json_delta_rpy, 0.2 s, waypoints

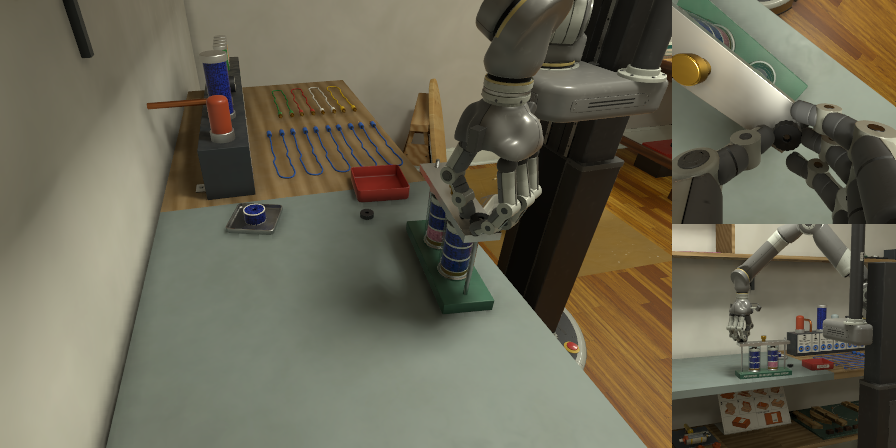R 440 419 191, 0 0 -100, -49 87 0, 25, tips 0 -22 175, 30 15 176, 0 26 179, -30 14 175. Base. Camera 781 907 548, -19 -81 -56, -97 23 -1

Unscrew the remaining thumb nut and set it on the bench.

{"arm": {"position": {"x": 2.3, "y": 2.2, "z": -1.1}, "rotation": {"roll": -0.4, "pitch": 0.3, "yaw": 27.0}, "grip": 0.07, "thumb": {"thumb_x": 0.0, "thumb_y": 11.7, "thumb_z": -4.1}, "index": {"index_x": 0.0, "index_y": -0.1, "index_z": 0.0}, "middle": {"middle_x": 0.0, "middle_y": -14.0, "middle_z": -4.0}, "ring": {"ring_x": 0.0, "ring_y": -1.0, "ring_z": 0.0}}, "base": {"forward": -0.1, "left": 0.0, "turn_left": 0.0}}
